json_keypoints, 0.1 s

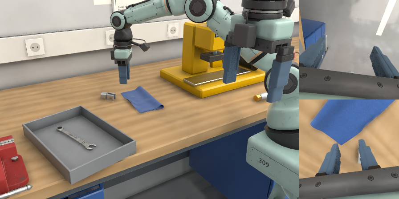R 251 -657 78, -1 0 -100, 62 78 -1, 40. L 295 -36 273, 0 0 -100, 0 100 0, 94. Camera 712 291 470, -47 -78 -42, -86 52 0
{"right": {"points": [252.1, -656.5, 198.5, 232.1, -680.0, 78.7, 269.3, -633.3, 78.2]}, "left": {"points": [294.7, -36.0, 392.6, 295.0, 21.1, 272.6, 295.0, -92.9, 272.5]}}

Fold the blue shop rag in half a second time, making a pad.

{"right": {"points": [245.3, -666.1, 199.4, 230.1, -693.0, 79.7, 257.9, -640.2, 79.2]}, "left": {"points": [294.9, -36.1, 392.5, 295.1, 21.0, 272.6, 295.1, -93.0, 272.5]}}
